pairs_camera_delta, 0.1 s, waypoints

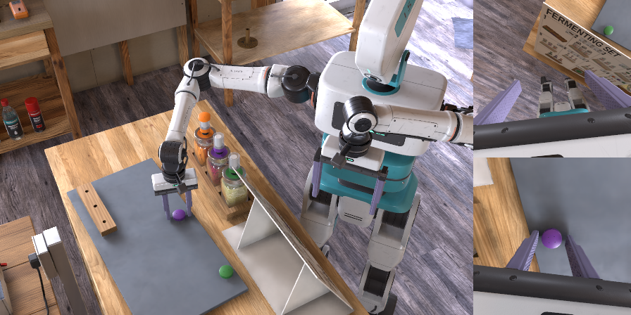R -181 174 1769, 1 72 69, -97 16 -16, 54. L 255 99 1340, 1 72 69, -91 -28 30, 128. Base. Camera 1374, -1 -72 -69

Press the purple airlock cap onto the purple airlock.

R: position x=+0 y=+1 z=+1 rotation rx=-0.3 ry=+0.1 rz=-0.2 grip=-40 | L: position x=+0 y=+0 z=+0
